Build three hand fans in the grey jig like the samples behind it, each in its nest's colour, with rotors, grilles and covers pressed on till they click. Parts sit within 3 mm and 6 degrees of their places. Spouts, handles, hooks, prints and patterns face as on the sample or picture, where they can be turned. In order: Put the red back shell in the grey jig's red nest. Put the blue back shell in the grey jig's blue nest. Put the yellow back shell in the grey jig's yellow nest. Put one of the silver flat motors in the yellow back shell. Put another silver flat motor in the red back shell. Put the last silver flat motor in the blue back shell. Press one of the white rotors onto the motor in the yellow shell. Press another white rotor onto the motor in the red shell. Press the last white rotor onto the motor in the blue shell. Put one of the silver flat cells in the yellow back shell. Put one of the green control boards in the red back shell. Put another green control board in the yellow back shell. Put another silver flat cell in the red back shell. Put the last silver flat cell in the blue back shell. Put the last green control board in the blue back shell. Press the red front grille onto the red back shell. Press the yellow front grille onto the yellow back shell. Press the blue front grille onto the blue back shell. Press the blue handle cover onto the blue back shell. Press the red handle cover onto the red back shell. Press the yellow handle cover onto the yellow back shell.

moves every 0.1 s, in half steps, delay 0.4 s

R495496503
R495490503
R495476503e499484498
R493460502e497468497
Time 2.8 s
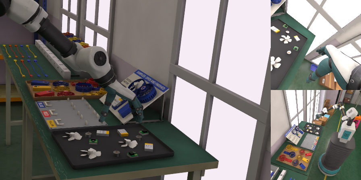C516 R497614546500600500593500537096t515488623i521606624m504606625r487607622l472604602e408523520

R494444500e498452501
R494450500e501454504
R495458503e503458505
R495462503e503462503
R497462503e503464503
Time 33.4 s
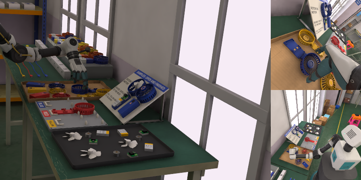C516 R438653764500600500559500419096t515488623i524605624m506606625r490541566l479539559e358609737

hold
hold
Rt500509501i500493501m500495500
hold
Rt500508501i500493501m500495500
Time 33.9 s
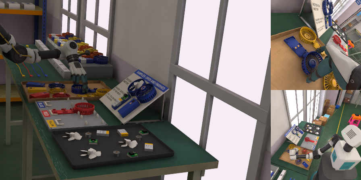C516 R438656764500600500559500419096t515488623i524605624m506606625r490541566l479539559e358609737

Rt500504500m500495500
Rt500501500i500501500m500495500
Rm500495500
Rt500506501i500497500m500499500
Rt500515502i500493501m500496500r500500498l500500498
Rt500523501i499489501m500492500r500500497
Rt501524501i499489502m500489500l501500497
R498484501i499488502m500488500r500500497
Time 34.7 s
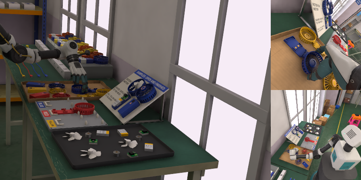C516 R438656764500600500559500419089t515495624i524600625m506597625r490541566l479539559e358609737

R498460501499500502500r500500497l501501498
R497446497498488501500l500500498
R496452491498468499500r500500497l500500498
R496466482500452500500
R497474472500444500500r500500497l500500498
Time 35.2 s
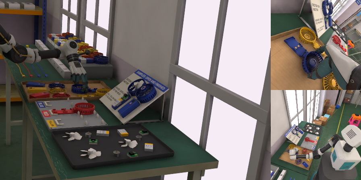C516 R438655764500600500559500419083t515500625i524597626m506597625r490541563l479539556e358609737

R499478467500442500500
R498480462500442500500
R498482460500442500500t500521500r500501498l500501498
R497486456500442500500
R498488454500442500500
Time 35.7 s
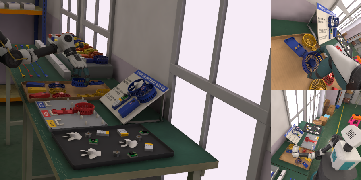C516 R438645760500600499583500445082t515500625i524597626m506596625r490540559l479540553e353614731

R498490454500442500500r499501499l500501499
R498490452500442500500
R499492450500442500500
R499492450502442501500r500502499
R498492452502442501500
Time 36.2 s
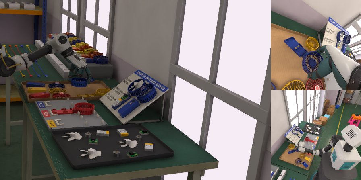C516 R438642749499600499600501494082t515500625i524597626m506596625r491541557l479541551e351622713

R498492452502442501500
R498494452500442500500
R498494452500442500500
R499492450501442502500
R499492450501442502500
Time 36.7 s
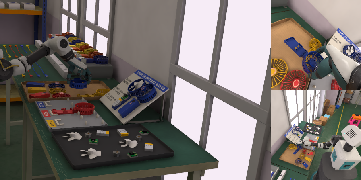C516 R439641736500600499589500545082t515500625i524597626m506596625r490543556l478541551e358620680

R501494451501442502500
R503496451502442501500
R503496451502442501500
R505496452500444500500
R504496453500444500500
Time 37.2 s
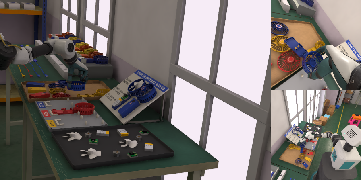C516 R438640723500600499554501584082t515500625i524597626m506596625r490543556l478541551e371593645

R502498455500442500500
R499500456501440502500
R498504460501442502500
R497508464499440502500
R498512470498442499500
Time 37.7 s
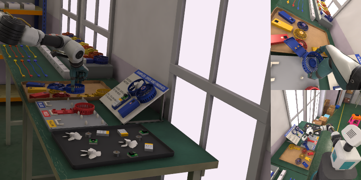C516 R439640710500600499505501600082t515500625i524597626m506596625r490543556l478541551e382566637

R498516477498444499500
R498524485500454500500
R496530493499470502500
R496526499498486501500
R498512501
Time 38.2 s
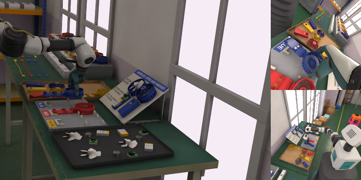C516 R439642701500600500455500589082t515500625i524597626m506596625r490543556l478541551e383579645

hold
hold
hold
hold
R499480504
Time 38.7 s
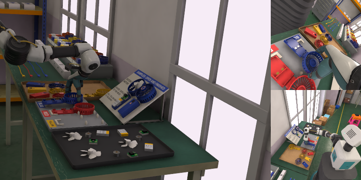C516 R439648699500600500439500579082t515500625i524597626m506596625r490543556l478541551e384589655

R503464513501500498500
R517470538
R526492559500502500500
R520516551
R508528525t502520500
R500522506
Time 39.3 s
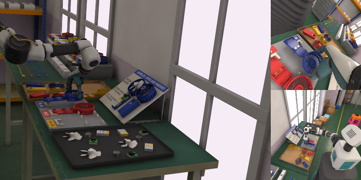C516 R440644701500600500439501579082t515500625i524597626m506596625r490543556l478541551e384588654

hold
hold
hold
hold
hold
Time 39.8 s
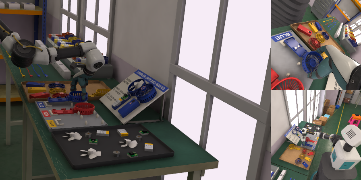C516 R444649709500600500439500579082t516500625i524597626m506596625r490543556l478541551e387595667

R496498499500494500500
R496502499501488498500
R498510501
R498518501500496500500t500520500
R496522501
R498518499500502500500
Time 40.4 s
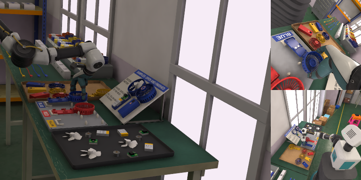C516 R444649709500600500437500578082t516500625i524597626m506596625r490543556l478541551e387595667

R498510501500508500500
R498502501500512500500
R498500499500516500500
R498500499500516500500
R498500499499504498500
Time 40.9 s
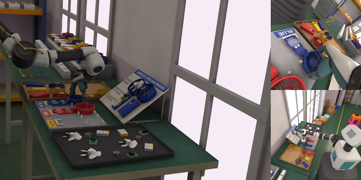C516 R444654709500600500436500577082t515500624i524597626m506597625r490543556l478541551e386597671

R498498499501490498500
R498498501500488500500
hold
hold
hold
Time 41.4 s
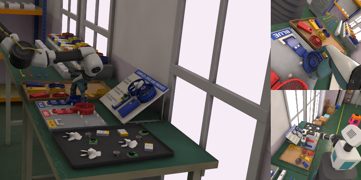C516 R444654709501600500441500581082t515500624i524597626m506597625r490543556l478541551e385596668

R498496499t499510501i500495501m500495501
R498494499t501500500i500499500m500499500
Rt500498500i500502500m500502500
Rt500496500i500501501m500504500
Rt499489499i500505500m500509500r500499502l500499501
Ri500506499m501509500r500496504l501498505
R498496501t499493499i500505499m501505500r500499505l500499504
Rm501500500r500499503l501498504
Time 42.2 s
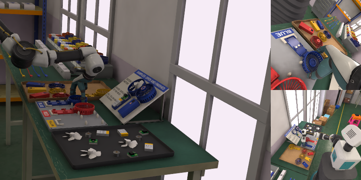C516 R444654709500600500438500579086t517498624i524600625m506599625r490543556l478541551e386597670

R497486503t499500500i500501500r500500506l500499504
R496464501i500499501l501499504
R498456499500510500500r500499505l500501503
R505466497500524500500r500500502l501500502
R512480495500534500500l500500501
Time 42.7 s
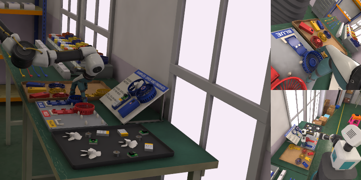C516 R444654709500600500438500579096t516488623i524607624m507606626r490541560l478539555e386596670

R516486494500538500500
R519488493500538500500
R520488493501536498500
R521488491501536498500
R519490493502538501500
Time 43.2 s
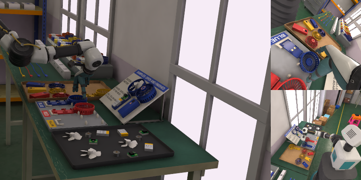C516 R446646708500600500456500590096t515488623i524604625m507606626r490540566l479539559e386592661

R521490491500538500500
R521492491501538498500
R519494493501538498500
R518496494500538500500
R513498497500532500500
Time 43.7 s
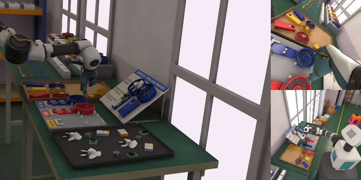C516 R451644706500600500485500599096t515488623i524604625m507606626r490540566l478539559e385588654

R507500498501524498500
R502500501501516498500
hold
hold
hold
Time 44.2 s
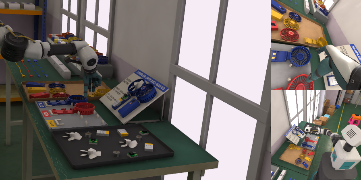C516 R457644704500600500519500598096t515488623i524604625m507606626r490540566l478539559e382583648

hold
R498498499
hold
R498498499
hold
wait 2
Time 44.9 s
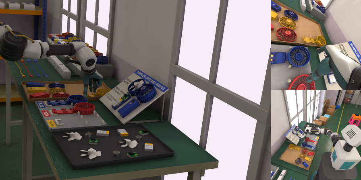C516 R457645704501600500522500598096t515488623i524604625m507606626r490540566l478539559e382583647

B499499502
B497496508
B493492517
B489487527
B486482536
B483478543
B481475550
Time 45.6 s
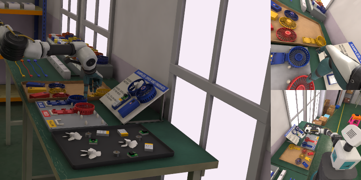C516 R457645705501600500520500598096t515488623i524604625m507606626r490540566l478539559e383583647

B479473556
B477470561
B475468565
B475467566
B475466568
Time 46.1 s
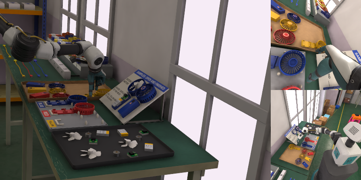C516 R460645716501600501505499600096t515488623i524604625m507606626r490540566l478539559e394583648

B475466567
B475467566
B477470562
B479472557
B481475551
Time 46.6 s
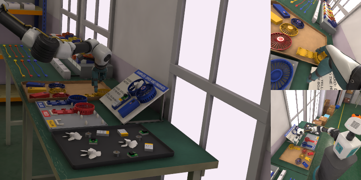C516 R461645735501600501481499598096t515488623i524604625m507606626r490540566l478539559e413583653

B483478545
B485482538
B488486529
B492490520
B496495510
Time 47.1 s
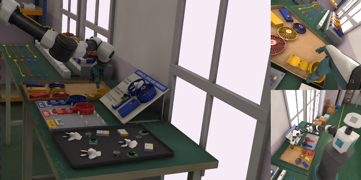C516 R459645751500600501460499592096t515488623i524604625m507606626r490540566l478539559e430583661

hold
hold
hold
hold
hold
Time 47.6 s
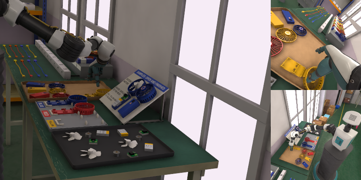C516 R457645757500600501453499588096t515488623i524604625m507606626r490540566l478539559e436583665

R507494498500506500500
R513492497500512500500
R531496494498518499500
R548506492498524499500
R558514493500528500500
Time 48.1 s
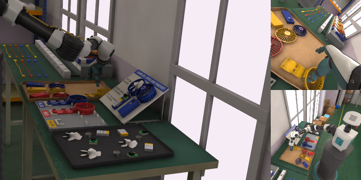C516 R457645757500600501454499589096t515488623i524604625m507606626r490540566l478539559e436583666

R554520492502528501500
R539518492500522500500
R522514496500516500500
R507506498
hold
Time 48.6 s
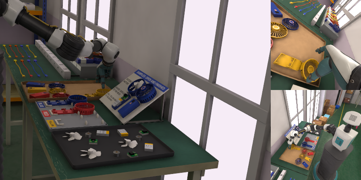C516 R468647756500600500472500596096t515488623i524604625m507606626r490540566l478539559e437582666

hold
hold
hold
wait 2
R496494501
hold
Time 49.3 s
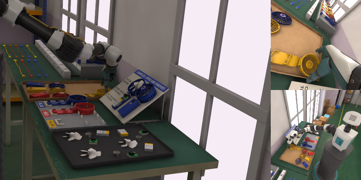C516 R473650755500600500481500598096t515488623i524604625m507606626r490540566l478539559e436584667

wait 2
R496512501
R496528501499500498500
R496536501
R498528499
R498516499
R498504499
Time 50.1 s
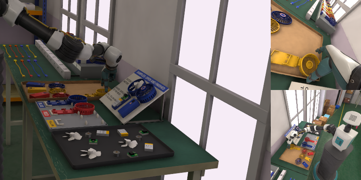C516 R472651755500600500481500598096t515488623i524604625m507606626r490540566l478539559e435585667

hold
Rt500502501
Rt500503501
Rt500502501i500495501m500496500
Ri500495501
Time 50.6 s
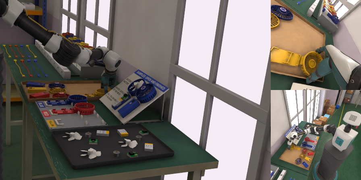C516 R473657755501600499481501598096t515487623i524604625m507606626r490540566l478539559e432590670

Ri500497500m500496500
Rt500502501i500505499m500496500
Rm500496500
Rm500496500
Rm500496500
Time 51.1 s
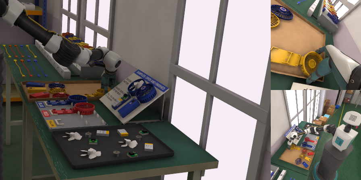C516 R473657755501600499481501598096t515485622i523598627m507602626r490540566l478539559e432590670

Rm500496500
Rm500495500
Rm500495500
Rm500495500
Rt501504502m500500499
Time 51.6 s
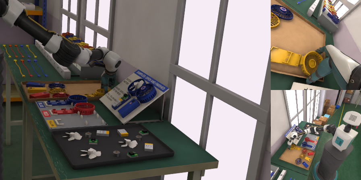C516 R473657755501600499481501598096t515485622i523602626m507597626r490540566l478539559e432590670

Rt501512504i500498501m500497500r500500499l500500499
Rt501520505i500494502m500493500r500500497l501500497
Rt500515504i500496501m500494500
Rt500508503i500501500m500497500r500500497
R498488501502500501500m500497500r500501498l500501498
R498468501
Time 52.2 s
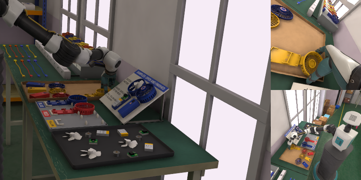C516 R473657755501600499481501598096t515486622i523601626m506593625r490540566l478539559e432590670

R488444505502496501500t501507502i500499500m500496500
R470426511502490501500t500507502i500497501m500492500
R450422518502484501500t500508502i500497500m500491499r500500499
R430432523499480502500t500510502i500499500l500501499
R418446530499480502500t500511503i500499500m500491499r499500498
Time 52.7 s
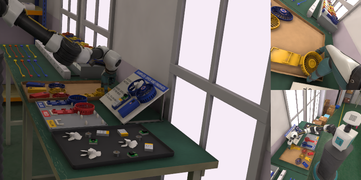C516 R473654755500600500481500598091t515491624i523600626m506593625r490541562l479540556e433588669

R410456534500478500500t499512502i500498500m500490499l500501499
R410464534500478500500
R410470534500478500500t499513502i500496500m500488499r500501498l500500499
R424476529500480500500t499515503i500496500m500486499l501500498
R445484520500482500500
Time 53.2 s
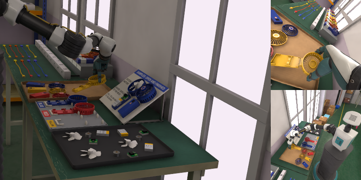C516 R459638760500600500467499594087t515492624i523596627m506593625r490541561l478541555e438580665

R466490512499488502500t500517503i500495501m500485499r500501498
R484494504499494502500t500519503l500501499
hold
hold
Ri499494500m500484498r500501499l500500499
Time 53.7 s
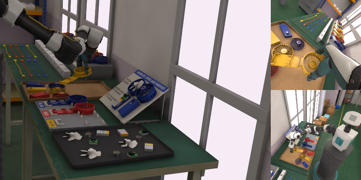C516 R439631768500600500450500587085t514493624i523594627m506592625r490542558l479541553e433588671

hold
B499499497
B495497489
B489494476
B484490463
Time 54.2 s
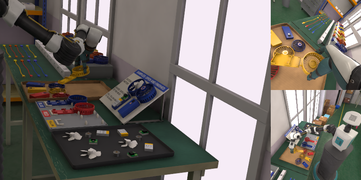C516 R438631768500600500448500585084t515494625i523593627m506592626r490543557l478542551e432589672

B478487452
R500496494502500501500t499517503i500495501 B474485443
B470484435
B467482427
B465481424
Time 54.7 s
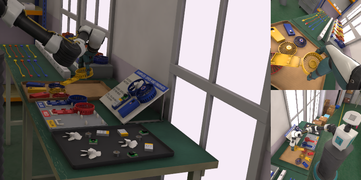C516 R445631757500600500454500589083t515494625i523593626m506592625r490543556l478542551e434589660

Rt499517503 B464481422
R496496499 B464481421
B465481423
B467482428
B470484435
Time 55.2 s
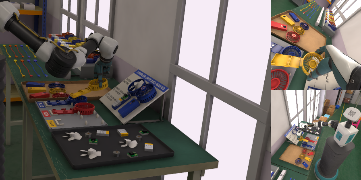C516 R469631705500600501477499597084t514493624i523593627m506591625r490543556l478542551e434589615

B474486444
B479488453
R500498506498500499500 B485491465
B490494478
R502500507t501516503 B496497490
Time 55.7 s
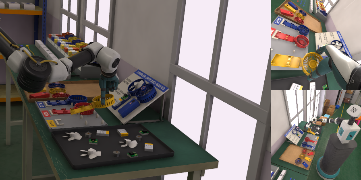C516 R478631643500600501504499600084t514493625i523592627m506591625r490543556l478542551e421589566

R501498504
hold
hold
hold
hold
